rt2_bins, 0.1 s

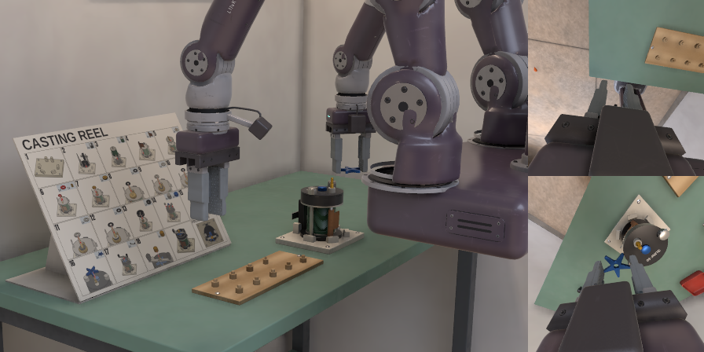R 427 -299 1010, -1 -1 -100, 65 76 -1, 48. L 362 251 1038, 0 0 -100, -1 -100 0, 32. Base. Camera -401 1183 1348, 57 -80 -21, -81 -58 1

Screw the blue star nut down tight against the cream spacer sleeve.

0 131 138 128 128 128 141 134 128 128 128 128 128 128 169 128 128 128
